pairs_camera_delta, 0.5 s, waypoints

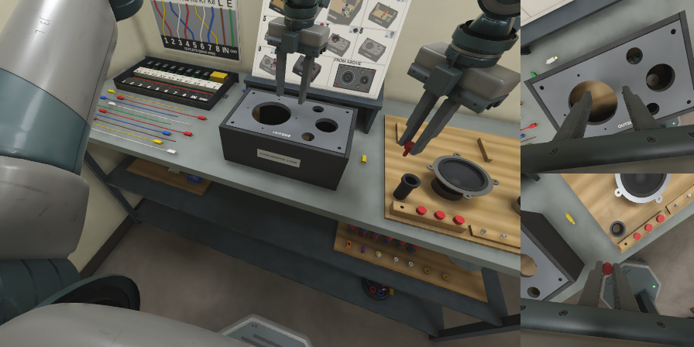R 303 -60 462, 0 64 76, 41 69 -59, 18. L 82 -212 620, 0 64 76, 82 44 -37, 56. Base. Camera 1323, 0 -64 -77

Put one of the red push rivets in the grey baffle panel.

R: position x=-102 y=-43 z=+45 rotation rx=+0.3 ry=-0.2 rz=+0.1 grip=-18 | L: position x=-45 y=-36 z=+35 rotation rx=+0.1 ry=+10.5 rz=+12.3 grip=-24 | base forward=+0 left=+0 turn_left=+0.0
